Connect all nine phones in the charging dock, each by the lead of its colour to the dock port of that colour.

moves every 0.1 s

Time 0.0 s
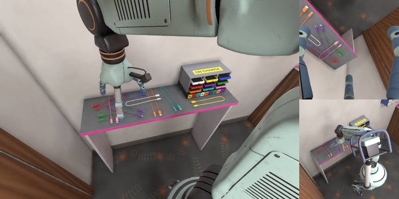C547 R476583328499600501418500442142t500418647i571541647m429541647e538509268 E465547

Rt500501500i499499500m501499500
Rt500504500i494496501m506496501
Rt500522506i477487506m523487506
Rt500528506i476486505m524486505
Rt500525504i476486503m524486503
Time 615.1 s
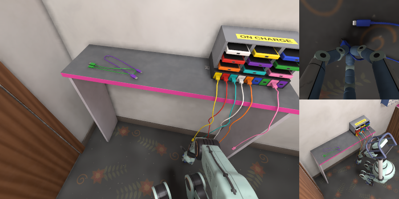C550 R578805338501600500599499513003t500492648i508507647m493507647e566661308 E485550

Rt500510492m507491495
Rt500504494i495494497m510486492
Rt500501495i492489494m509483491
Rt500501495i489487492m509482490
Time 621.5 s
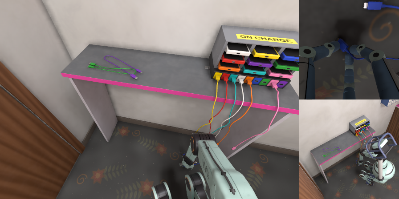C550 R576804330514599509598484513016t500472647i509505647m492505647e560657312 E485550

R499499499505498488500
R498500499505497487500
R497500499505497486500
R497500499506497486500
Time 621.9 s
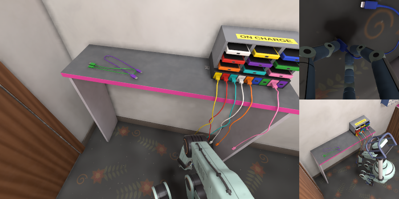C550 R576804330533593517593465515016t500472647i509505647m492505647e552659311 E485550

R498500499505497487500
R499500499503498492500
hold
hold
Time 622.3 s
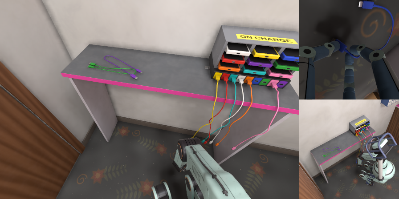C550 R576803329543587523587453515016t500472647i509505647m492505647e546662308 E485550

hold
Rt500496500i505503500m495503500
hold
Rm496502500
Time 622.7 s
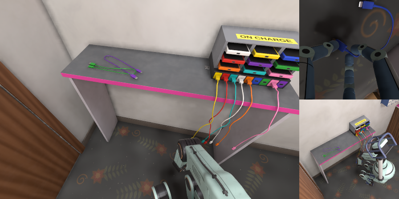C550 R576803329543587523587453515023t500469647i512507647m489507647e546662308 E485550

hold
hold
hold
hold
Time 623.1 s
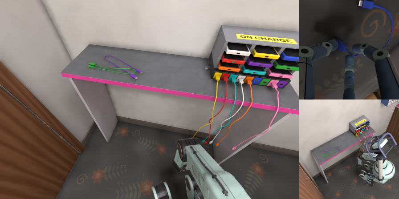C550 R576803329543587523587453515026t500468647i514508647m487508647e546662308 E485550

hold
hold
R501500500498502506500
R501500500496504512500
R502500500495505515500
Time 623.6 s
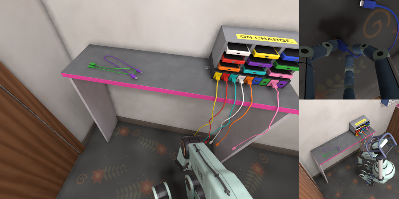C550 R576804329533593518592464513026t500468647i514508647m487508647e550660310 E485550

R502500500495505515500
R502500500495505513500
R502501501495504512500
R502502501494504512500
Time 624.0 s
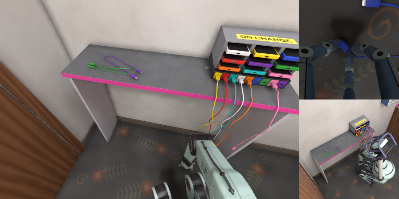C550 R576804329515598509598484509026t500468647i514508647m487508647e559657312 E485550

R502502501494503512500
R502502502494502510500
R502502501495502508500
R502501501496501505500
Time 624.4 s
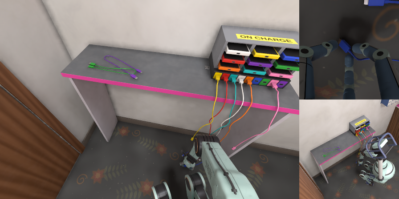C550 R577805329502600500600498507026t500468647i514508647m487508647e565658311 E485550

hold
hold
hold
hold
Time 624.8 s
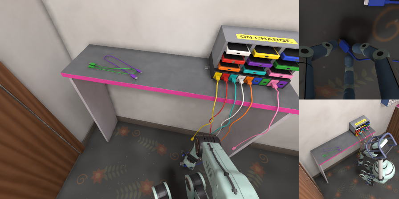C550 R577805329501600499600499507026t500468647i514508647m487508647e566658310 E485550

hold
R501502500
R502504500
R502504500
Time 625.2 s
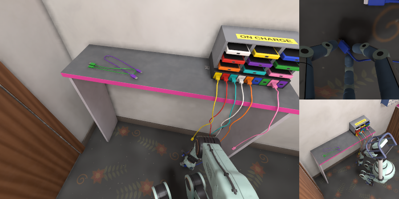C550 R577806329501600499600499507026t500468647i514508647m487508647e566659309 E485550

R502503500
hold
hold
hold
Rt500509500i495497500m504497500
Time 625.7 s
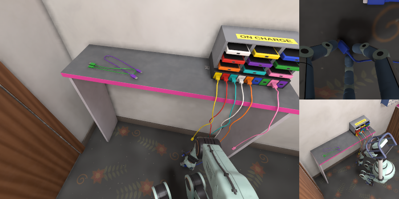C550 R578806329501600499600499507026t500468647i514508647m487508647e567660308 E485550

hold
hold
Ri498499499
hold
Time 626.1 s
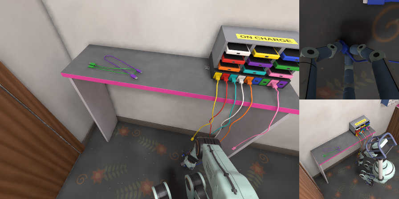C550 R578806329501600499600499507013t500477647i509505646m491505647e567660308 E485550

hold
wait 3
Rt500511500i495497498m505497497
hold
Rt500510500
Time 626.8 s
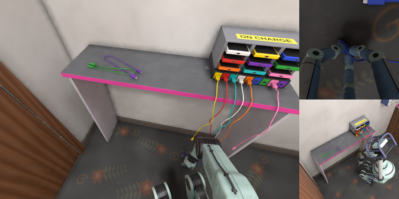C550 R578806329501600499600499507007t500483648i507505646m493505646e567660309 E485550

Rt500513497i494496496m507496496
Rt500516496i492494494m510493494
Rt500518493i490491492m512490491
R501501499t500520491i488488491m512488491
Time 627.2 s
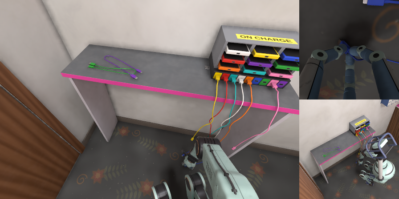C550 R578806330501600499600500507004t500487649i506506646m493506646e567660309 E485550

Rt500521488i488487490m511486490
Rt500518488i489486490m511485490
hold
Rt500496501i496495497m504494497
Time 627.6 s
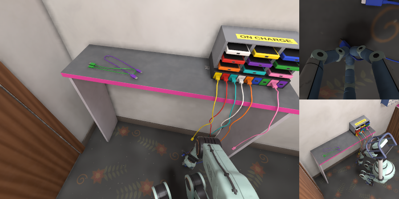C550 R578806330500600500600500507001t500492644i507506646m493506646e567660309 E485550

Rt500494503i494491495m506491495
Ri491489493m509488492
Ri489487490m511486490
Rt500499500i488488490
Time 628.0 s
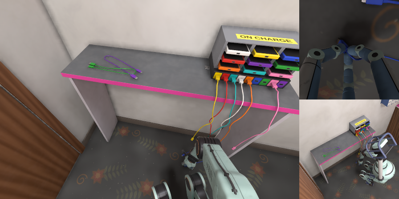C550 R578806330501600500600499507005t500483648i506501645m493502645e567660309 E485550

Ri487490490m513489490
hold
hold
hold
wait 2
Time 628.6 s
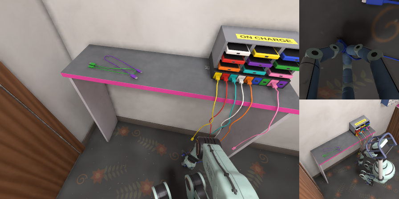C550 R578806330500600500600500507006t500480648i506499644m493500645e567660309 E485550

hold
hold
hold
hold
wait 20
